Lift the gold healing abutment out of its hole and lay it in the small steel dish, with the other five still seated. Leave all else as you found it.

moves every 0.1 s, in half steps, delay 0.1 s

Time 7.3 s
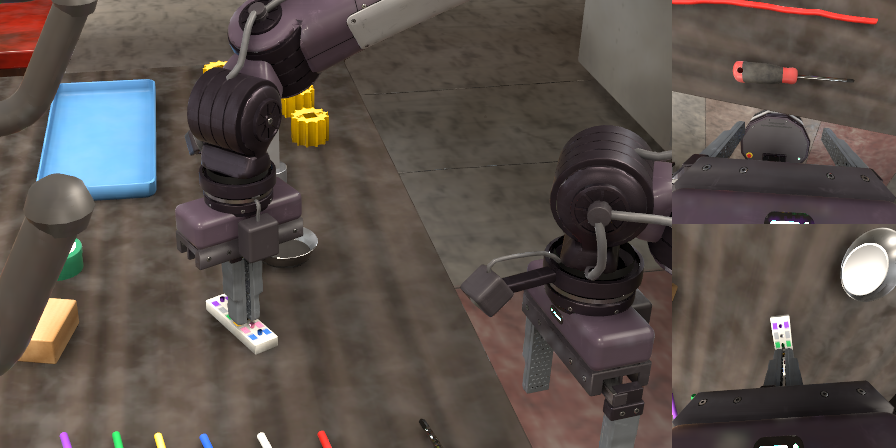C530 R480657474500600500582500557004e554562490 L548646417500600500470500595110e634602391

R508458517512500508500
R515466542521500514500
R519478565528500519500
R521492575528500519500
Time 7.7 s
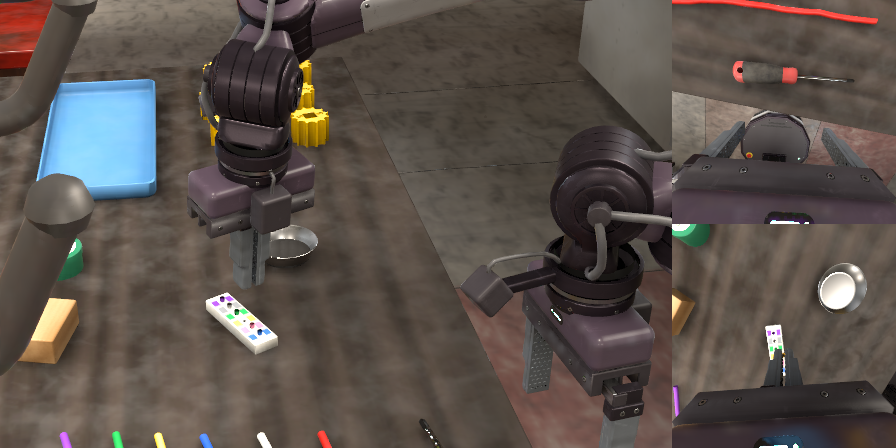C530 R481651481491599512582500557004e559570499 L548646417500600500470500595110e634601391

R519498576529500521500
R519500576531500520500
R519500574531500520500
R519502574531500520500
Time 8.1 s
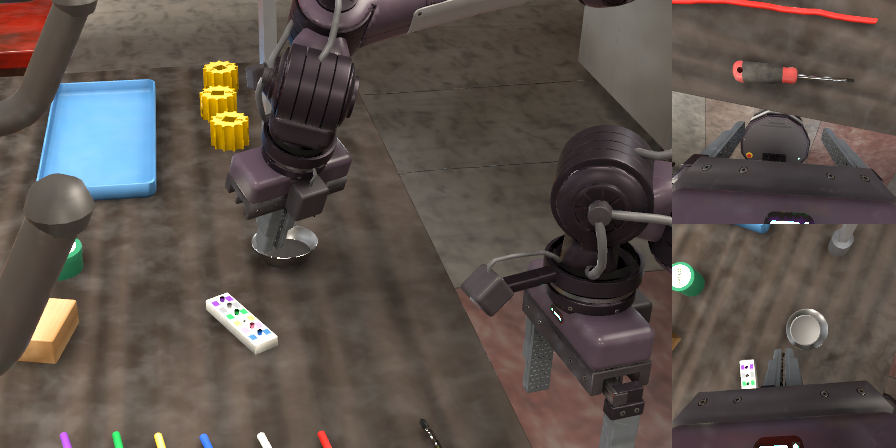C530 R485650499476591534582500557004e569578514 L548646417500600500470500595110e634601391

R520508567529500521500
R513512544520500516500
R506514519512500508500
R503508504507500503500
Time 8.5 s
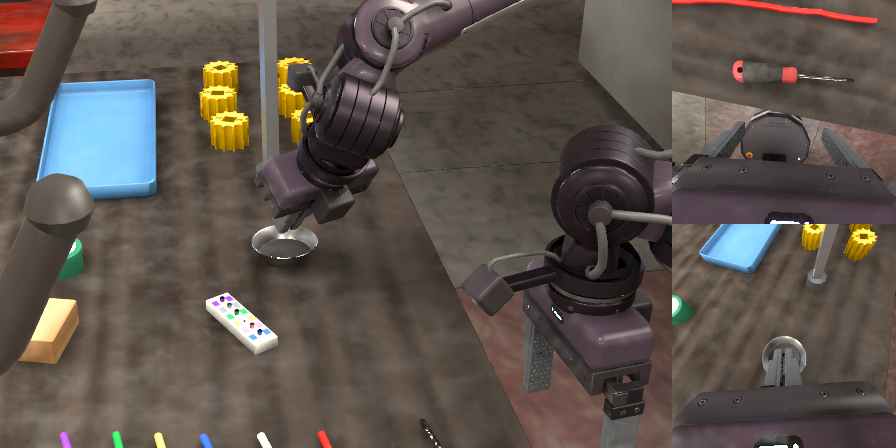C530 R488653511465580550582501557004e575577526 L548646418500600500470500595110e634601391

hold
hold
hold
hold
hold
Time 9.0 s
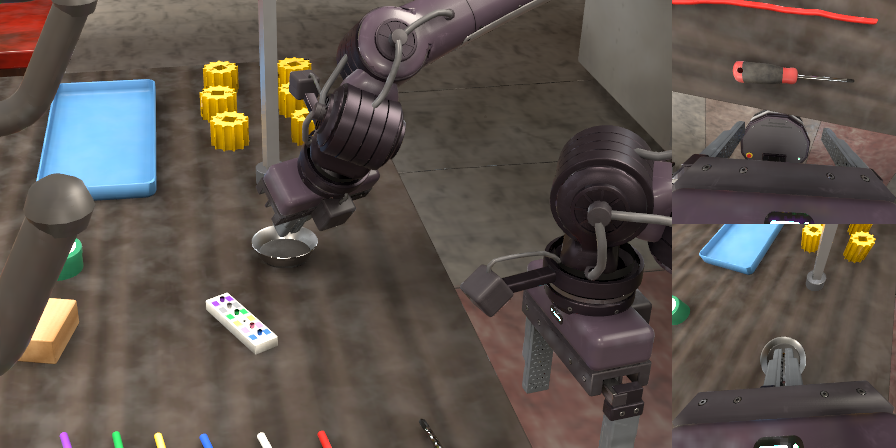C530 R488654511465579551582500557004e574577526 L548646417500600500470500595110e634601391

R504496499
hold
R504496499
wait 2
R502510498
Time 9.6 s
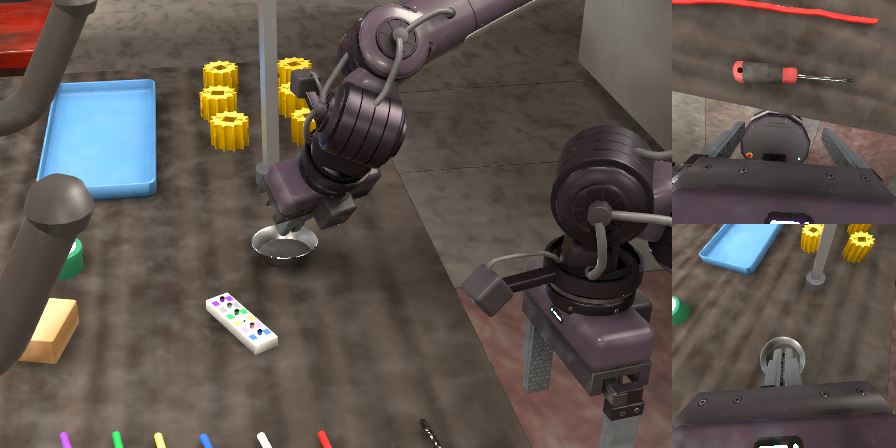C530 R488653511465579551582500557004e575577526 L548646417500600500470500595110e634601391

R500522498
R498522498
R500514500
R502508500
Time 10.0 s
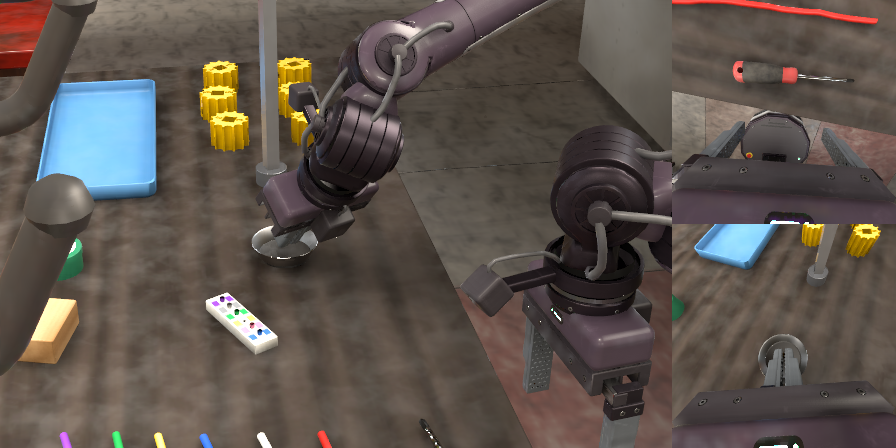C530 R488658511465579551582500557004e574577525 L548646417500600500470500595110e634601391

R502504500498500500500
R502500498
hold
hold
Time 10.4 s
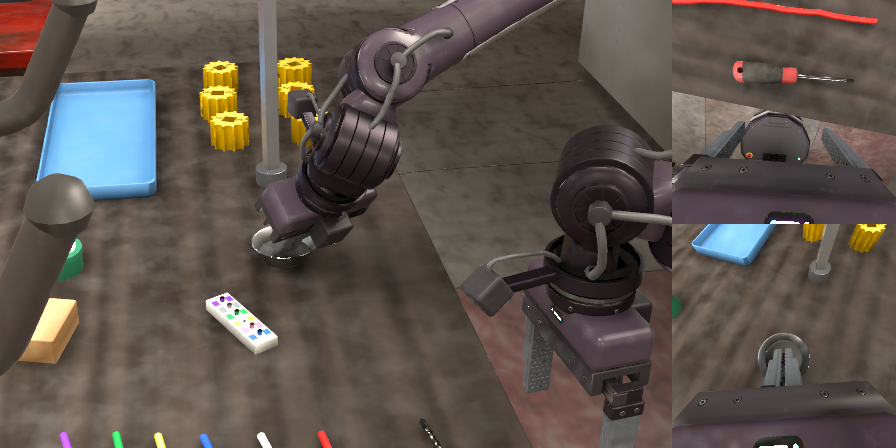C530 R488659511465579550582500557004e574577524 L548646417500600500470500595110e634601391

hold
R502498500500500500513
hold
hold
R504496499
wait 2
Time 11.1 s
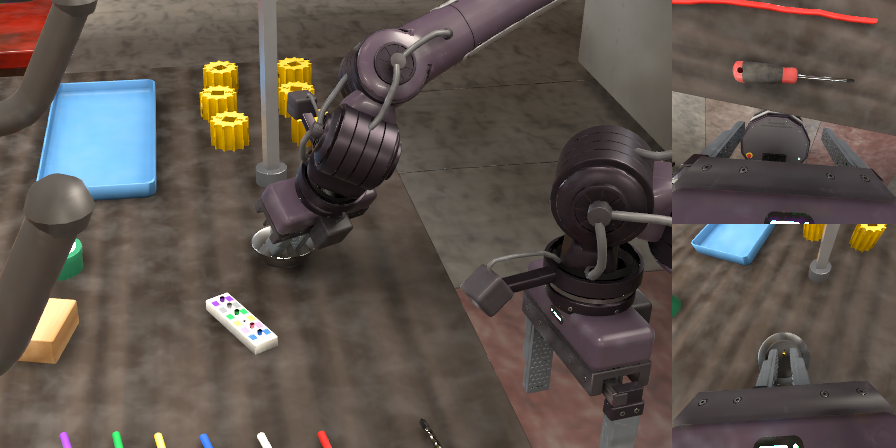C530 R488659511465579550582500557017e574577524 L548646417500600500470500595110e634601391

R505488497498500498500
R508468490491500494500e498498502
R513444483483500487500
R516420476476500482500
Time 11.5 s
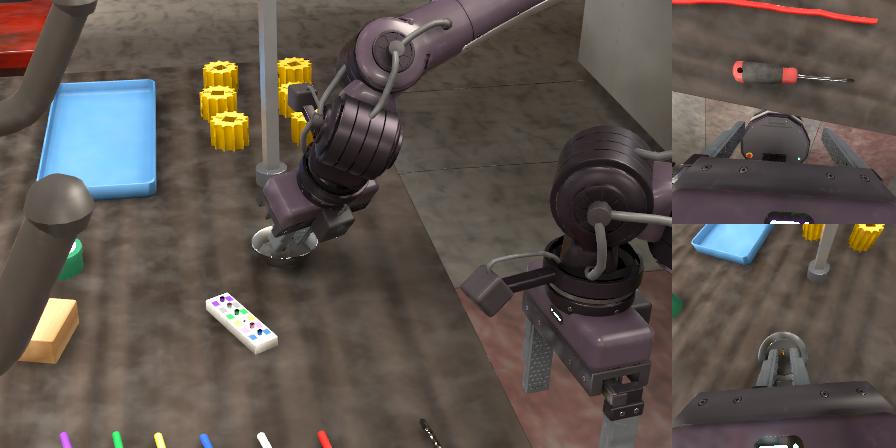C530 R488656510467581548582500557017e574577525 L548646417500600500470500595110e634601391

R518424478476500482500
R513448485483500487500
R508468490490500492500
R507474493493500493500e491506473
